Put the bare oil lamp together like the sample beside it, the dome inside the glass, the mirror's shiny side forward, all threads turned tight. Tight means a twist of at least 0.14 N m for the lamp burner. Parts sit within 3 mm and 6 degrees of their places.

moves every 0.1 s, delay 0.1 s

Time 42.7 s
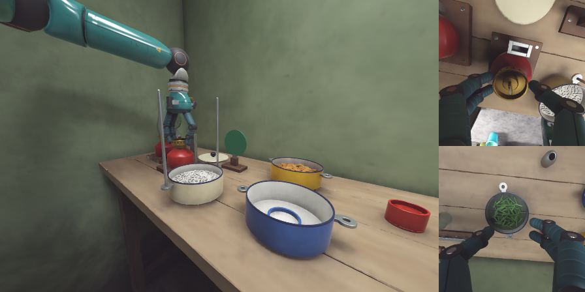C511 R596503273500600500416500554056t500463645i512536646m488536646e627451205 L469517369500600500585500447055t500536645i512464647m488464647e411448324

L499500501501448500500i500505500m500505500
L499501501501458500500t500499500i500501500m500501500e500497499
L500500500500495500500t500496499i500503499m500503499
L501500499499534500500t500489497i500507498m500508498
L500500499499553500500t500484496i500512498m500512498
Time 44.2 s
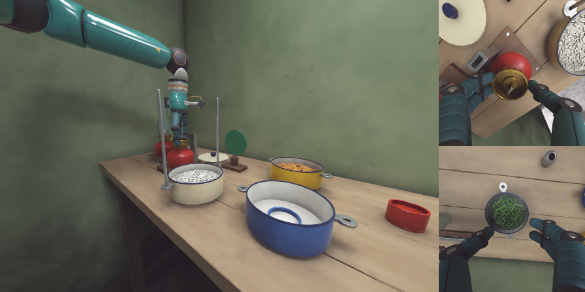C511 R596503273500600500416500554056t500463645i512536646m488536646e627451205 L469517368499600500504500400051t500533645i512465646m488465647e411449324

L500500500500500500500i500499500
L500500499500496501500i500501500e502496500
L500500500500477500500i500501500
L501500500501456500500
L500500500501445500500t500501500
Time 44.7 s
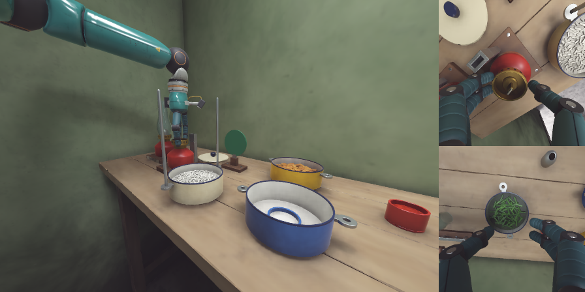C511 R596503273500600500416500554056t500463645i512536646m488536646e627451205 L469517368500600500516500401054t500535645i512464647m488464647e411449324

L501500500501444500500m500501500
L500500501501444500500e502496500
L500500501501444500500
L500499501501444500500
L500501501501445500500t500497500i500504500m500504500
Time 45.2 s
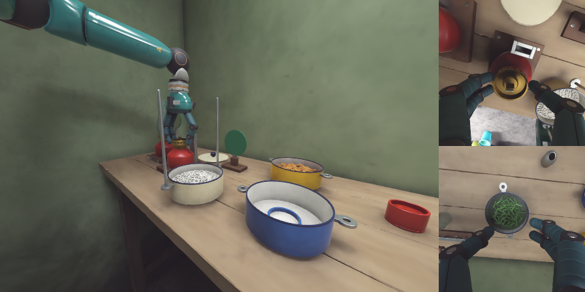C511 R596503273500600500416500554056t500463645i512536646m488536646e627451205 L469517369500600500593500463054t500535645i512464647m488464647e411448324

L500500501501451500500i500502500m500502500
L500500500501465500500t500491499i500506499m500506499
L500500500500501500500t500486497i500511498m500511498
L500500499499536500500t500483495i500514497m500513497e501498500
L500500499499553500500t500485496i500513498m500512498
